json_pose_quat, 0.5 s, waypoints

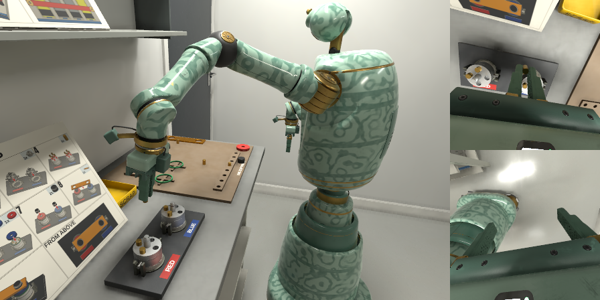R 286 -295 767, 0 0 -100, 28 -96 0, 110. L 348 696 970, 17 4 -99, 25 -97 1, 11. Base. Camera -87 1119 1331, 43 -81 -39, -88 -48 3
{"right": {"position": [0.286, -0.295, 0.767], "rotation": [0.002, 0.990, 0.139, 0.000], "gripper": 0.110}, "left": {"position": [0.348, 0.696, 0.970], "rotation": [0.008, -0.988, -0.125, -0.086], "gripper": 0.011}, "base": [0.000, 0.000, 0.000]}

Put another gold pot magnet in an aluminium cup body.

{"right": {"rotation": [0.004, 0.990, 0.139, 0.002]}, "left": {"position": [0.258, 0.767, 0.960], "rotation": [0.010, -0.988, -0.125, -0.086], "gripper": 0.000}, "base": [0.000, -0.001, -0.001]}
